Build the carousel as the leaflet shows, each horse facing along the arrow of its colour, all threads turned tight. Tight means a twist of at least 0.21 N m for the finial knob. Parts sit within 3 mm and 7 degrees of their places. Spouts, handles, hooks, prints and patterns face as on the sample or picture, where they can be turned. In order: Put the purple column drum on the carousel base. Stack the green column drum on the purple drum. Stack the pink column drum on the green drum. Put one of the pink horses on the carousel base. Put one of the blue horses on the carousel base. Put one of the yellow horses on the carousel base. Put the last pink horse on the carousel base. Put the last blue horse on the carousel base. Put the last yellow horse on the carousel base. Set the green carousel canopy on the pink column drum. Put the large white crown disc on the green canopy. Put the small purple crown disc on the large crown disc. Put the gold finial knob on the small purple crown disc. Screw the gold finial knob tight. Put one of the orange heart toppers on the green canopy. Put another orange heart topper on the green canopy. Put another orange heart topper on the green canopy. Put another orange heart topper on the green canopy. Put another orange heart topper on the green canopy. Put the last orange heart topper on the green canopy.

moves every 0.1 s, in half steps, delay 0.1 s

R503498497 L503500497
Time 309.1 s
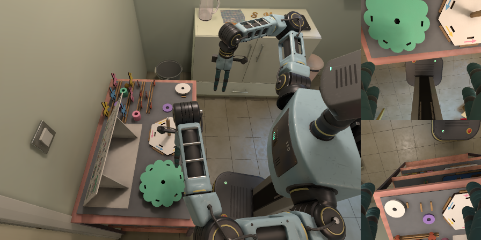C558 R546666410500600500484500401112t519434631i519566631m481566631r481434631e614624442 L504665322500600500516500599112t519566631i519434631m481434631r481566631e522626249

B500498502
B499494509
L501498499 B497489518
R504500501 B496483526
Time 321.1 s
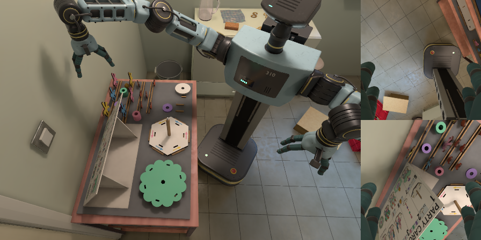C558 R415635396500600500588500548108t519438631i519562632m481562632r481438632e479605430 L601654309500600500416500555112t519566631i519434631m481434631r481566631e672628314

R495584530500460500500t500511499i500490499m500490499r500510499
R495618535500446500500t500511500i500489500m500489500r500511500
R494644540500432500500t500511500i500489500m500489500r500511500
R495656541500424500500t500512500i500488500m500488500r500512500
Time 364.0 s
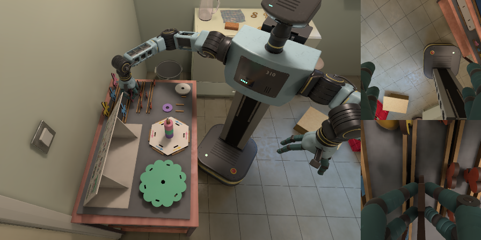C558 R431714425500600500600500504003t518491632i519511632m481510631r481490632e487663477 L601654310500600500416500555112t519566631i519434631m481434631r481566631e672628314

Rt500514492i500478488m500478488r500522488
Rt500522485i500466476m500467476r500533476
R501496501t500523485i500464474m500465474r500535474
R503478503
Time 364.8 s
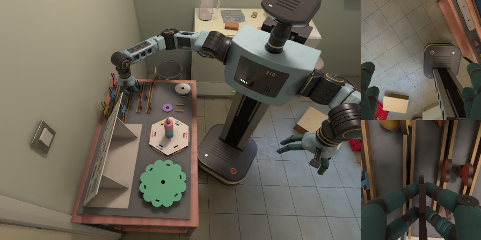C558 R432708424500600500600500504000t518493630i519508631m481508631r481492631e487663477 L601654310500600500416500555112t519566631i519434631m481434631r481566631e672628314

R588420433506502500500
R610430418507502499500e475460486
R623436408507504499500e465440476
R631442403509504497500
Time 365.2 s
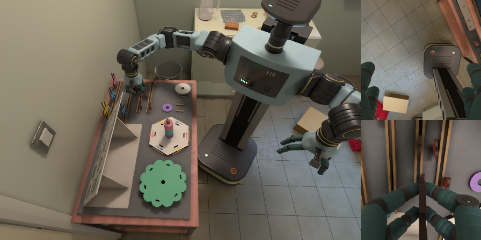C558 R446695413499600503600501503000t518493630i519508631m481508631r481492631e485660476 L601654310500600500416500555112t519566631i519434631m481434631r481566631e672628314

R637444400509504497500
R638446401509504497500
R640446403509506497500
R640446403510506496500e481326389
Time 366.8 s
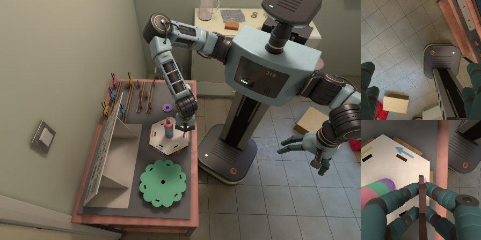C558 R505704367500598518600500496000t518493630i519508631m481508631r481492631e478611419 L601654309500600500416500555112t519566631i519434631m481434631r481566631e672628314

hold
hold
hold
hold
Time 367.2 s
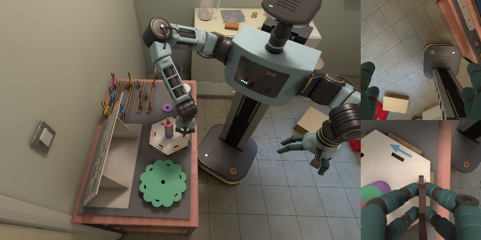C558 R506709367500598518600500496000t518493630i519508631m481508631r481492631e478614416 L601654309500600500416500555112t519566631i519434631m481434631r481566631e672628314

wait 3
R497500503
hold
hold
R500500503
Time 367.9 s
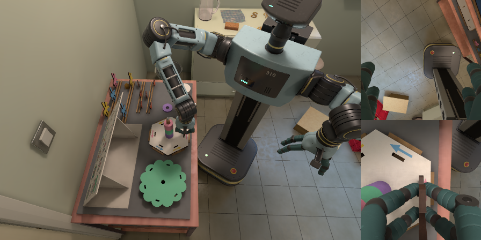C558 R505709367500598518600500496000t518493630i519508631m481508631r481492631e478614416 L601654309500600500416500555112t519566631i519434631m481434631r481566631e672628314

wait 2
R500502503499498499500
R499506501499498496500
R497510500497498494500
R497510500
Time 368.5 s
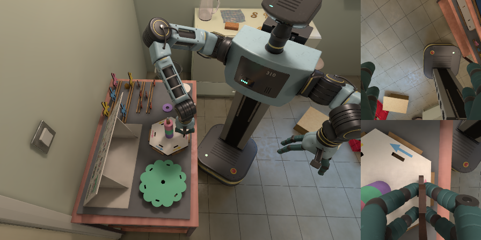C558 R505710367502598517600499497000t518493630i519508631m481508631r481492631e478614417 L601654309500600500416500555112t519566631i519434631m481434631r481566631e672628314

R497508500
R497506497
R496504493
R496502490
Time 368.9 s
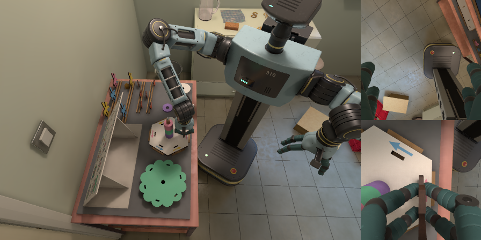C558 R505711367503599517600498497000t518493630i519508630m481508631r481492631e477615417 L601654309500600500416500555112t519566631i519434631m481434631r481566631e672628314

R495502486
R495504486
R495504486
R496504490
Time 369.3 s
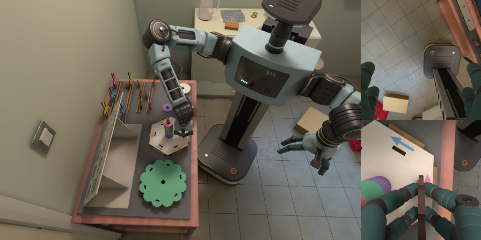C558 R504711365503599517600497497000t518493630i519508630m481508631r481492631e477616415 L601654309500600500416500555112t519566631i519434631m481434631r481566631e672628314

R499504496494500500500t500521489i500466475
R499506501489500500500
R501508507482500501500
R501508513479500501500
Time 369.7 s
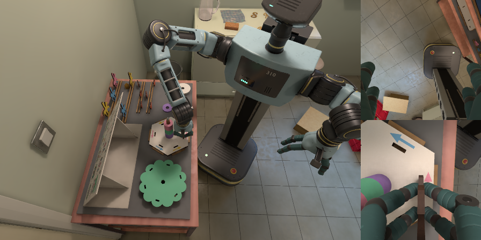C558 R504712364503599514600497497000t518493630i519508630m481508631r481492631e477616415 L601654309500600500416500555112t519566631i519434631m481434631r481566631e672628314

R503508514476500501500
R503510514479500501500
R503512511484500501500
R503514509
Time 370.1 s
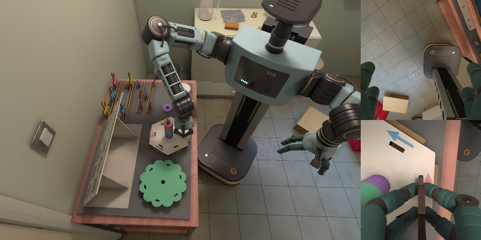C558 R504713366502600503600498497000t518493630i519508630m481508631r481492631e476615421 L601654310500600500416500555112t519566631i519434631m481434631r481566631e672628314

R503514506494500500500
hold
hold
R500506503
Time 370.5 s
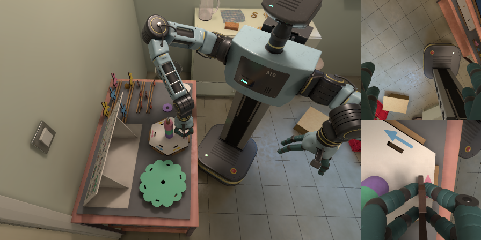C558 R504714366502600499600498497000t518493630i519508630m481508630r481492631e475616423 L601654309500600500416500555112t519566631i519434631m481434631r481566631e672628314

hold
hold
R500510503
R500512503
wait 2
R500510503t500516492i500473483m500472482r500527482
R500508503t500506497i500490495m500490495r500510495
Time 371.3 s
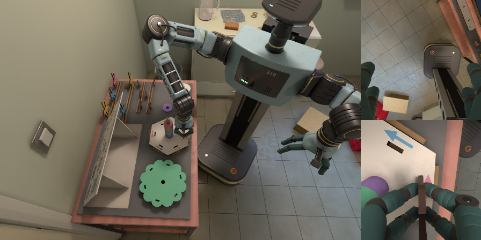C558 R504714366502600499600498497000t518492630i519508630m481508630r481492630e475616423 L601654309500600500416500555112t519566631i519434631m481434631r481566631e672628314

R500506503t500499500i500501500m500501500r500499500
R500504503t500497500i500503500m500503500r500497500
Rt500495500i500505500m500505500r500495500
R500496503t500490500i500510500m500510500r500490500
R500484503
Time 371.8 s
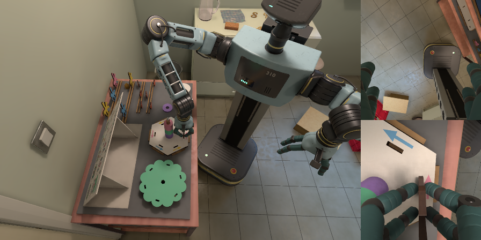C558 R504715366502600499600498497008t518488630i519512630m481512631r481488631e475616423 L601654309500600500416500555112t519566631i519434631m481434631r481566631e672628314

R500466503i500506500m500506500r500494500e498494518
R501432501e501484533
R499398501e505474548
R491370506500504500500e508470562
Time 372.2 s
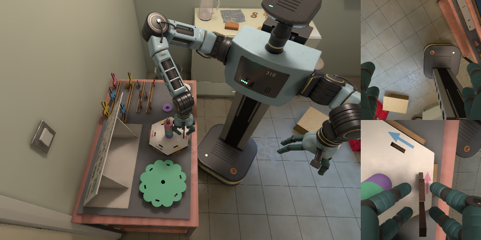C558 R504708366502600499600498497023t518481630i519519631m481519631r481481631e475615426 L601654309500600500416500555112t519566631i519434631m481434631r481566631e672628314

R481358513500512500500e508474571
R467360524500522500500
R450372532500534500500
R425398546503552500500
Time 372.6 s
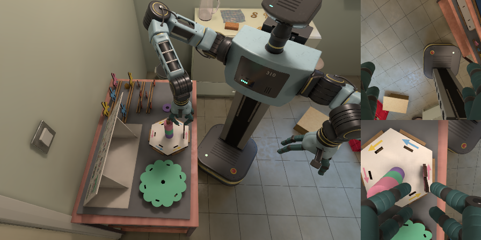C558 R500686368502600498599498490023t518480630i519519631m481519631r481481631e476610438 L601654309500600500416500555112t519566631i519434631m481434631r481566631e672628314

R402424557503572500500
R385444568503590500500e498552589
R376454574501602501500e498564583
R375460575501608501500e498568569
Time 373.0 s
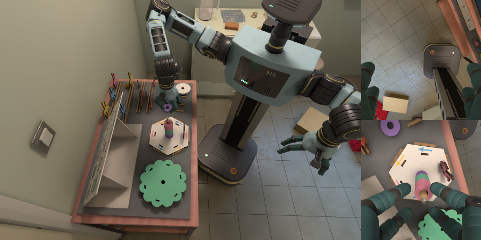C558 R485673377502600498588497452023t518480630i519519631m481519631r481481631e477614452 L601654309500600500416500555112t519566631i519434631m481434631r481566631e672628314

R376464574504612501500e499562554
R379466574504612501500
R382466571504614501500
R383470569504614501500
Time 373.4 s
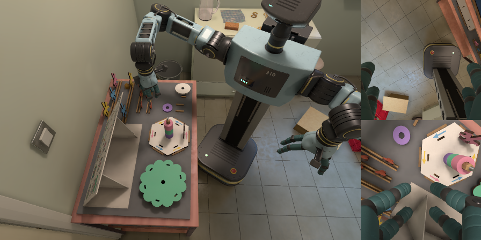C558 R465667388501600498545497411023t518480630i519519631m481519631r481481631e476625463 L601654310500600500416500555112t519566631i519434631m481434631r481566631e672628314

R387476568504610501500
R403490558504594501500
R425504543503572503500e510472507
R442514535501558501500e530406507
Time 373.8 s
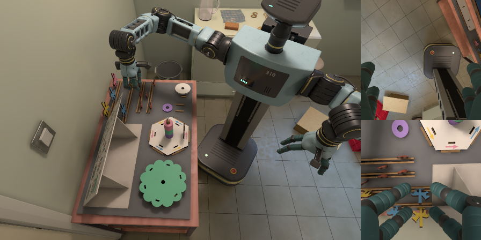C558 R448664398501600499489499401023t518480630i519519631m481519631r481481631e477630466 L601654310500600500416500555112t519566631i519434631m481434631r481566631e672628314

R447516535501554501500e547362499
R439524546501562501500e558340474
R416546560501580501500e556346429
R393566568500594503500e535376384
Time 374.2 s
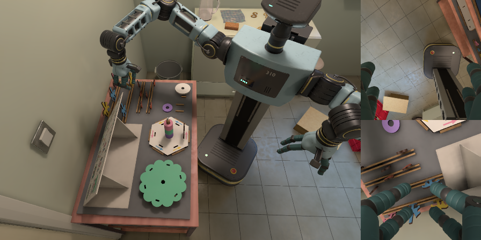C558 R439668403502600500459501409023t518480630i519519631m481519631r481481631e482613466 L601654310500600500416500555112t519566631i519434631m481434631r481566631e672628314

R375582572501602504500e504430359
R369584569501600507500e476486358
R375584566501590507500e458534374
R395576558501572507500e452560399
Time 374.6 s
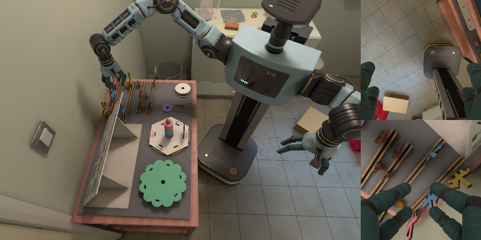C558 R419681415503600500417502444023t518480630i519519631m481519631r481481631e485599447 L601654309500600500416500555112t519566631i519434631m481434631r481566631e672628314

R422562546500552506500e457564430
R450544529500534503500e469554457
R476526515500518503500e482532476
R491514508
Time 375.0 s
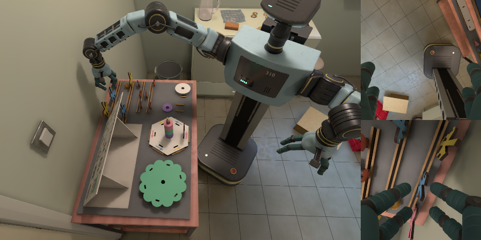C558 R406691422501600500404501470023t518480630i519519631m481519631r481481631e478608433 L601654310500600500416500555112t519566631i519434631m481434631r481566631e672628314

hold
hold
hold
hold
hold
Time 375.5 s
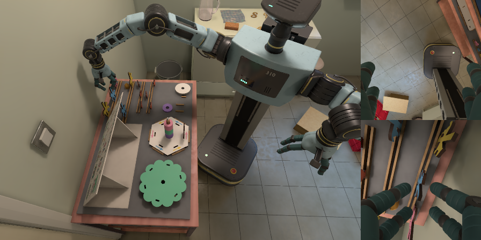C558 R406692422500600500404500472023t518480630i519519631m481519631r481481631e477610432 L601654310500600500416500555112t519566631i519434631m481434631r481566631e672628314

R506498500
hold
R506498500
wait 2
R501502504500510500500e500504480
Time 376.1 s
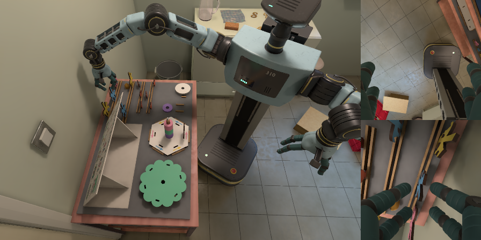C558 R406692422500600500404500472023t518480630i519519631m481519631r481481631e477609432 L601654310500600500416500555112t519566631i519434631m481434631r481566631e672628314

R501506510500522500500e499508462
R498514518500542500500e501520432
R495526524499554499500e497540419
R496550518500546500500e491554428
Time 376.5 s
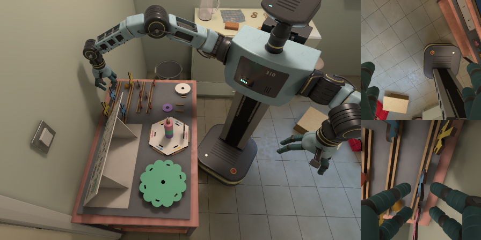C558 R406693423500600500402500482023t518480630i519519631m481519631r481481631e477610427 L601654310500600500416500555112t519566631i519434631m481434631r481566631e672628314

R497572511500530503500e488558450
R499586504500514503500e485558473
R503588503
R503572503
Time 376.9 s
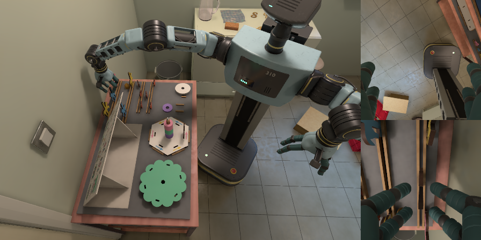C558 R405703426500600500400500503023t518480630i519519631m481519631r481481631e475619418 L601654309500600500416500555112t519566631i519434631m481434631r481566631e672628314

R504554501
R504532501
hold
hold
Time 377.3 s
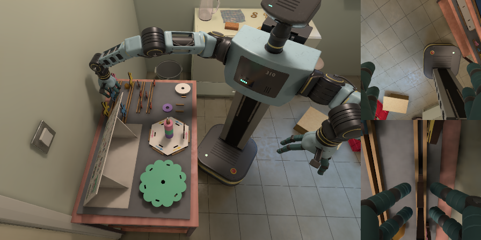C558 R405714426500600500400500504023t518480630i519519631m481519631r481481631e474624418 L601654310500600500416500555112t519566631i519434631m481434631r481566631e672628314

hold
hold
Rt500503500i500496500m500496500r500504500
R503500500
Rt500503500m500496500
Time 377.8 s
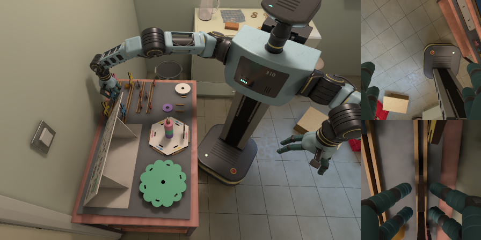C558 R405714426500600500400500504020t518482630i519518631m481518631r481482631e473625418 L601654310500600500416500555112t519566631i519434631m481434631r481566631e672628314

Rt500503500i500496500m500496500r500504500
Rt500503500i500496500m500496500r500504500
Rt500503500m500496500r500504500
Rt500503500i500496500m500496500r500504500
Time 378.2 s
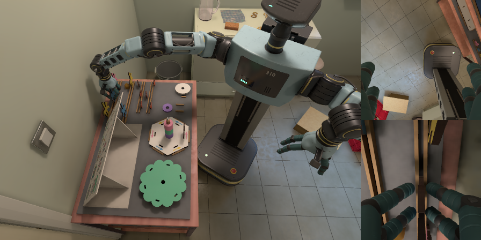C558 R405715426500600500400500504012t518485630i519513631m481513631r481486631e473625418 L601654310500600500416500555112t519566631i519434631m481434631r481566631e672628314

Rt500503500i500496500m500496500r500504500
Rt500503500m500496500r500504500
Rt500498500i500496500m500496500r500504500
Ri500496500m500501500r500499500
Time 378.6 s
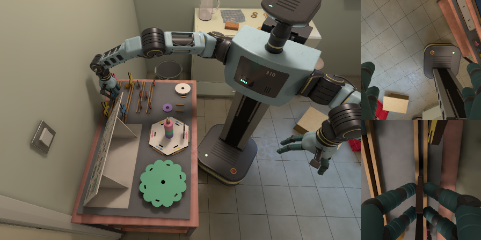C558 R405715426500600500400500504005t518489630i519510631m481510631r481490631e473625418 L601654310500600500416500555112t519566631i519434631m481434631r481566631e672628314

R501496501t500499500i500499500m500498499r500502499
R501482501t500511496i500487493m500485492r500516492
R506462500500496500500t500520491i500474484m500471483r500529483
R523446492500478500500t500524486i500467475m500465474r500536474e517444503
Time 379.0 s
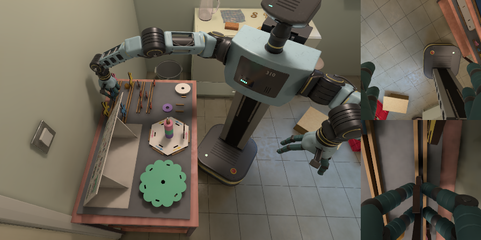C558 R405713426500600500400500504002t518489630i519507630m481508630r481491631e474625418 L601654309500600500416500555112t519566631i519434631m481434631r481566631e672628314

R545440481497458500500t500522488i500468476r500535475e528416514
R567448471497432500500m500466475e534402532
R581460466496412499500e536404551
R587470463497400497500e533416571
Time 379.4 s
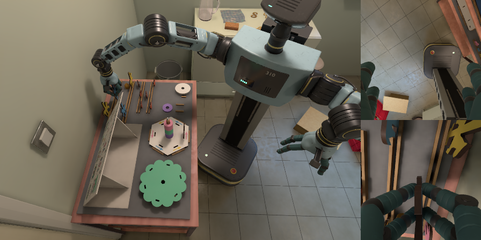C558 R412705423500600499402500480000t518491629i519506630m481507630r481492630e477613420 L601654309500600500416500555112t519566631i519434631m481434631r481566631e672628314

R588476461496394496500e527434588
R584478460496392496500e523454598
R581480460496390496500e517472595
R577480461496390496500e515486589
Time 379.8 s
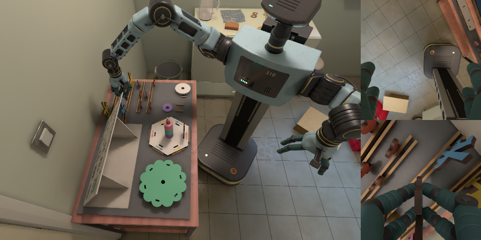C558 R426701417503600498429500430000t518491629i519506630m481507630r481492630e483600432 L601654310500600500416500555112t519566631i519434631m481434631r481566631e672628314

R575480463497390497500e510498582
R574480464499392496500e509502567
R573482465499392496500e504510561
R571482467500392494500e502510545
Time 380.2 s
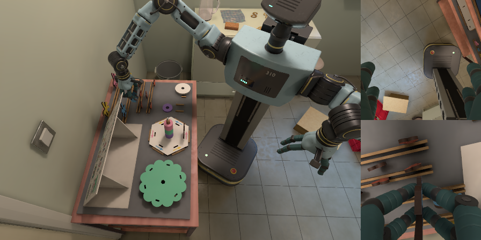C558 R438699410506600499483500402000t518491629i519506630m481507630r481492630e485598446 L601654310500600500416500555112t519566631i519434631m481434631r481566631e672628314

R571484467500392494500e501508533
R571484470501394496500
R572484468503394494500
R572482468503394494500
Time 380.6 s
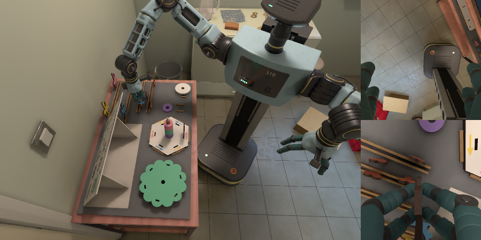C558 R449696405507600504542500409000t518491629i519506630m481507630r481492630e486599452 L601654310500600500416500555112t519566631i519434631m481434631r481566631e672628314

R572482468503394494500
R572482468503394497500
R572484468503394497500
R575484468504394499500
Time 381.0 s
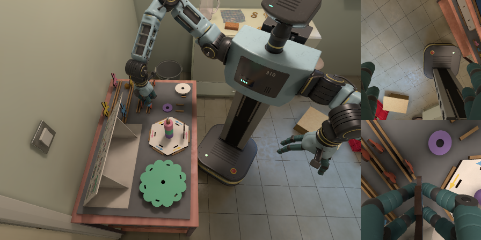C558 R461693400505599509586501448000t518491629i519506630m481507630r481492630e487598453 L601654309500600500416500555112t519566631i519434631m481434631r481566631e672628314

R575484468506394497500
R578482468504394499500
R580482467504394499500
R584482466504394499500
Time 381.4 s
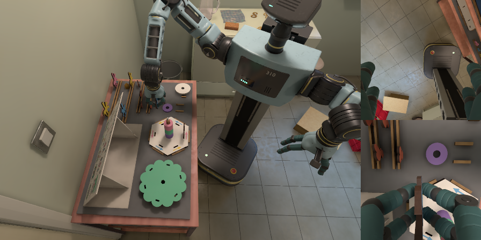C558 R473691394498599514600501506000t518491629i519506630m481507630r481492630e487597451 L601654309500600500416500555112t519566631i519434631m481434631r481566631e672628314

R585482464504394499500e486512486
R588484464503396500500e485514481
R585492464501402501500e489508472
R574520470501418501500e486508455
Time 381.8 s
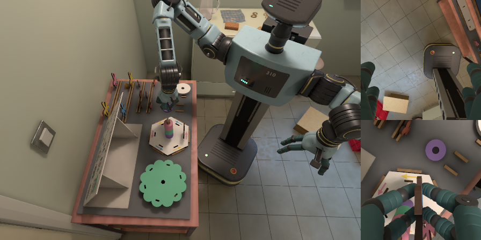C558 R486688388490599513579500561000t518491629i519506630m481507630r481492630e486598449 L601654309500600500416500555112t519566631i519434631m481434631r481566631e672628314

R558552477501440501500e474522445
R538584485501462499500e467536437
R521602493e458554440
R510596499e465552450
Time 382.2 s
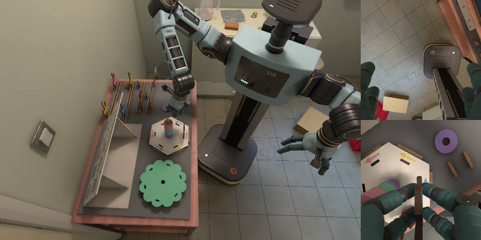C558 R495696384485598510555500584000t518491629i519506630m481507630r481492630e483600440 L601654309500600500416500555112t519566631i519434631m481434631r481566631e672628314

R504578501
R503548503
R503524503497500500500
hold
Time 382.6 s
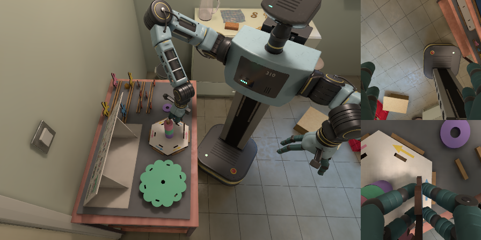C558 R495708384485598510553499585000t518491629i519506630m481507630r481492630e479606433 L601654309500600500416500555112t519566631i519434631m481434631r481566631e672629314

hold
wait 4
R499498501t500520489i500469477m500465474r500535474
hold
hold
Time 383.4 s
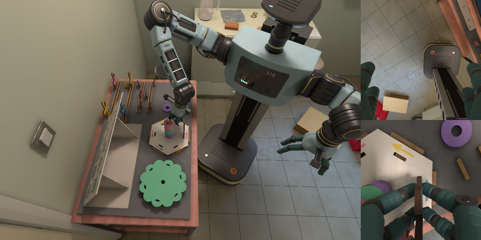C558 R495709384485598509553500585000t518491629i519506630m481507630r481492630e478607433 L601654309500600500416500555112t519566631i519434631m481434631r481566631e672629314

R500500503
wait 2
R503502503500502500500
R504506504497504500500
R504510504497506500500
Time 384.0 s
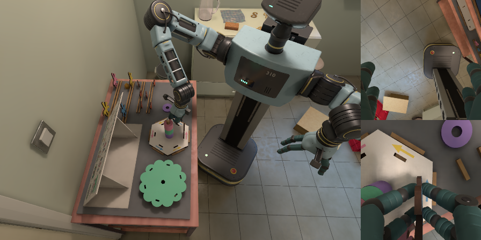C558 R495709384485598509553500585000t518491629i519506630m481507630r481492630e478607433 L601654309500600500416500555112t519566631i519434631m481434631r481566631e672629314

R504510504497506500500
R501510504
R503506500
R506504497e497506491
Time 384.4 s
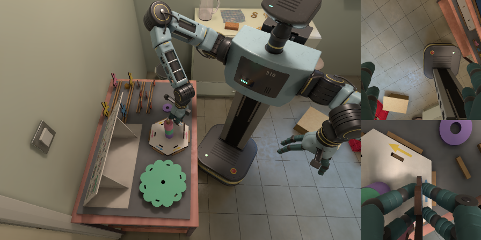C558 R496711384486599509556501583000t518491629i519506630m481507630r481492630e478608432 L601654309500600500416500555112t519566631i519434631m481434631r481566631e672629314

R507502493e494510489
R510502490e494512489
R510502490e496514484
R510502490e496512487
